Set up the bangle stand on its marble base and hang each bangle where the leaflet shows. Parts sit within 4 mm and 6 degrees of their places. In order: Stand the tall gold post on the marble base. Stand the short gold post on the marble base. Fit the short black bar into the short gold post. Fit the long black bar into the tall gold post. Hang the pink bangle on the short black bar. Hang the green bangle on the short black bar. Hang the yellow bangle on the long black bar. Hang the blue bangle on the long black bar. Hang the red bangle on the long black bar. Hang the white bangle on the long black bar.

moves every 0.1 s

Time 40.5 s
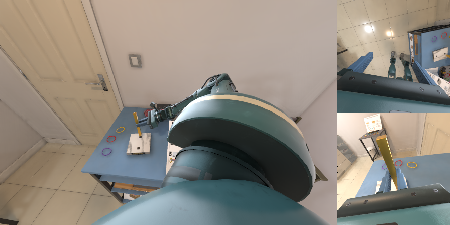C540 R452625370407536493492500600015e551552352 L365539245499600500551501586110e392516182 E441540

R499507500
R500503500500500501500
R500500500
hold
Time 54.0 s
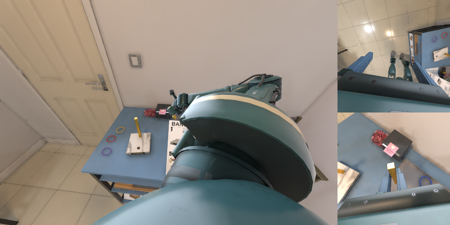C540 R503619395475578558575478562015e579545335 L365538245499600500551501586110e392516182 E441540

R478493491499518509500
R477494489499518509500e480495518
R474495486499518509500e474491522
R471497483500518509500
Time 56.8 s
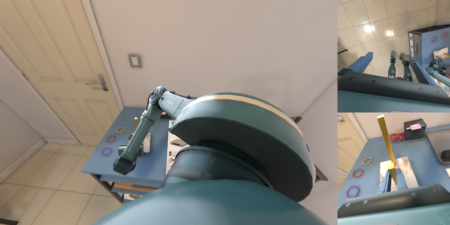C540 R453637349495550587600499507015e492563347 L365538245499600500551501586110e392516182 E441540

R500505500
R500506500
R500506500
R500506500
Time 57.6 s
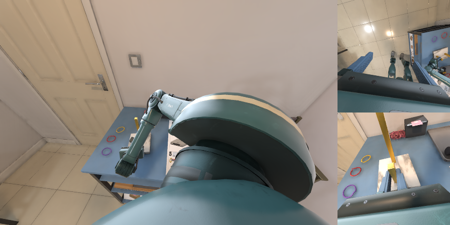C540 R453642349494549587600499508015e492566345 L365538245499600500551501586110e392516182 E441540

R500506499
hold
R500502499
hold
hold
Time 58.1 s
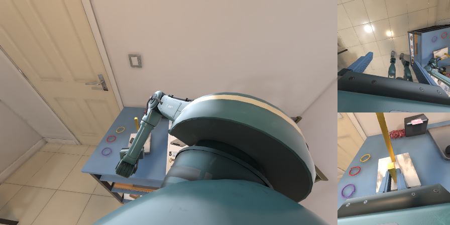C540 R453644350494549587600499508015e491567345 L365538245499600500551501586110e392516182 E441540

R500500498499500500537
hold
hold
hold
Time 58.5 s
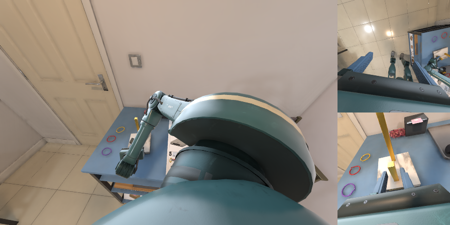C540 R453644349494550587600499508039e491567345 L365538245499600500551501586110e392516182 E441540

R500499500
R501498498
R501493489
R501487481500499498500
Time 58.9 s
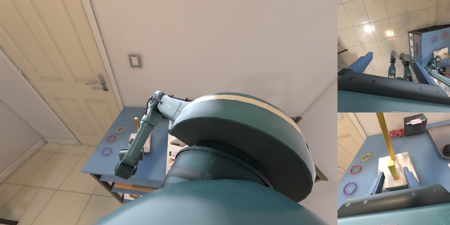C540 R454642346494550586600499508052e491566345 L365538245499600500551501586110e392516182 E441540

R499483481496494495500e496487503
R498481488492490491500
R498480500490489490500
R498479509489488490500
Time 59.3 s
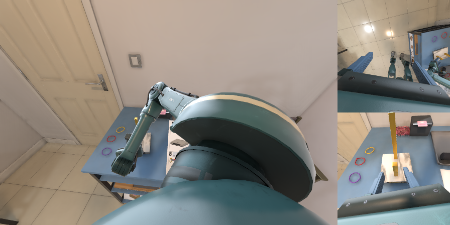C540 R453633343489560579597489522052e492558348 L365538245499600500551501586110e392516182 E441540

R499480518489488490500
R502481523489488490500
R507483528489487490500
R511486530489487491500
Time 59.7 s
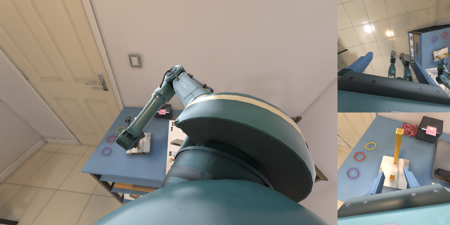C540 R454626353485574565589480542052e508545356 L365538245499600500551500586110e392516182 E441540

R517490531489487491500
R522493531490487491500e560492502
R528498530490486491500e564502497
R534502529490486491500
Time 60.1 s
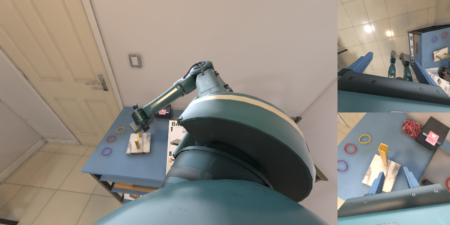C540 R464624365484585550576478561052e533541357 L365538245499600500551500586110e392516182 E441540

R539506525490486492500
R542508522489486492500
R547512517490486492500
R550515514490485492500
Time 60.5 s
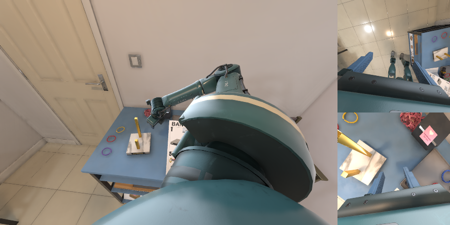C540 R480627373485592535562481576052e555542351 L365538245499600500551500586110e392516182 E441540

R552518509490485492500
R552519505490485493500
R552520501491484493500
R550521498491484492500
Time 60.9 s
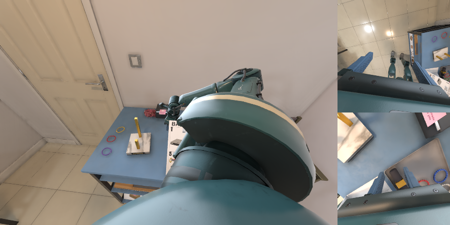C540 R505636375490598517539488591052e569543344 L365538245499600500551500586110e392516182 E441540

R546520495491484492500
R541519494491484493500
R532517494492485494500
R523515494493486494500
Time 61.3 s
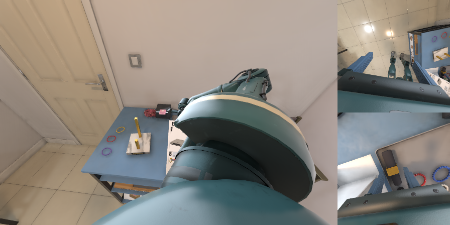C540 R520643373497600504517497598052e573542341 L365538245499600500551501586110e392516182 E441540

R512513496496490496500
R505512498498495497500
R501508499
hold
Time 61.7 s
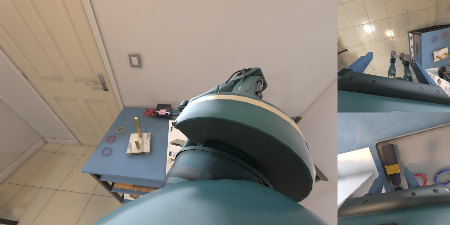C540 R523647372500600501510499599052e570542343 L365538245499600500551501586110e392516182 E441540

R501501500500500500500
hold
hold
hold
R497507499
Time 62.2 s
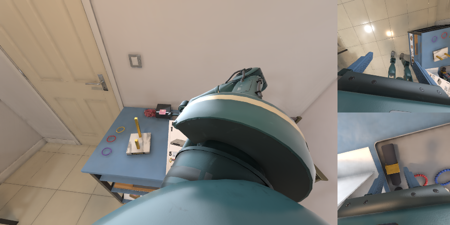C540 R523647372500600501510499599052e570542343 L365538245499600500551501586110e392516182 E441540

R495515499499500500500
R496518499
R498516500
R500513499
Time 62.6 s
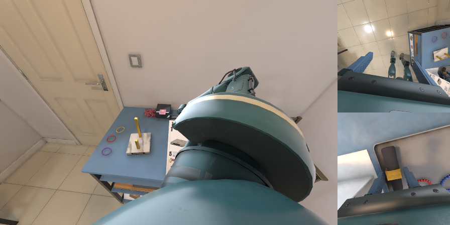C540 R522654371501600500510500599052e564543346 L365538245499600500551501586110e393516182 E441540

R500509500
hold
R500501500
hold
hold
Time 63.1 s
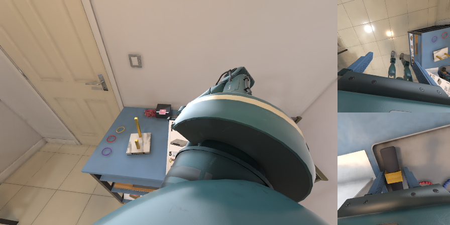C540 R522656371500600500510500599052e562544348 L365538245499600500551501586110e392516182 E441540

R500500500500501500460
R500500500500501500460
R500500500500500500460
R500500500500500500460
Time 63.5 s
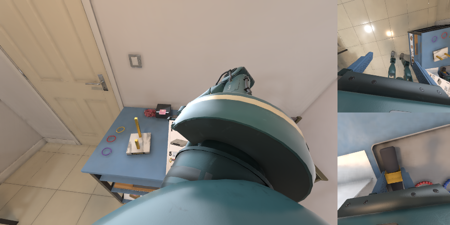C540 R522656371500600500511500599038e562544348 L365538245499600500551501586110e392516182 E441540

R500500500500500500490
R500500500500500500490
R500500500500500500490
R500499500
R499492500
R498481500500499500500
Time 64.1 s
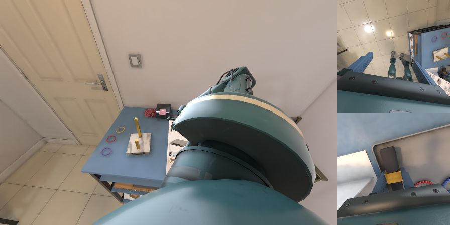C540 R522655371500600500511500599038e563543347 L365538245499600500551501586110e392516182 E441540

R488473498498498502500
R471470495496497504500
R458472492495497505500
R452475490495497504500
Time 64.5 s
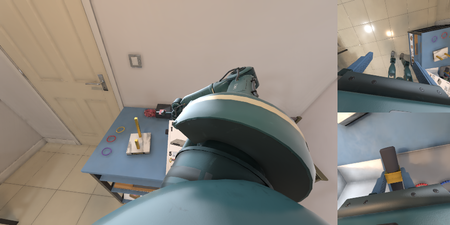C540 R509643369495600494507506600038e565543346 L365538245499600500551501586110e392516182 E441540

R452477488496497504500
R452478486497496503500
R453479485498496502500
R453480483499497501500
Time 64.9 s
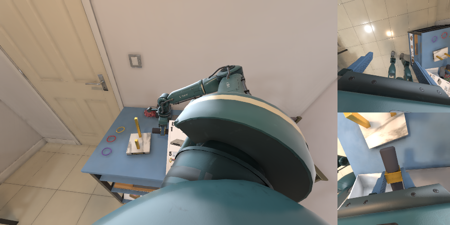C540 R488634363492599490501510599038e557543350 L365538245499600500551501586110e392516182 E441540

R454481482500497501500
R454482481501497500500
R455485480503497498500
R454488479504496497500
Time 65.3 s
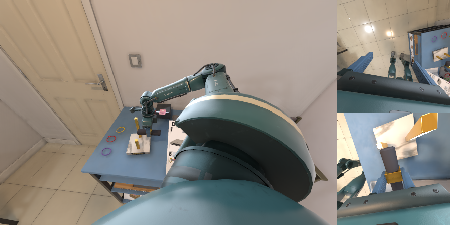C540 R469627355494600493497507600038e543542355 L365538245499600500551501586110e392516182 E441540

R455492481505496496500
R459497484506497495500
R468503489506498496500
R482509494503499498500
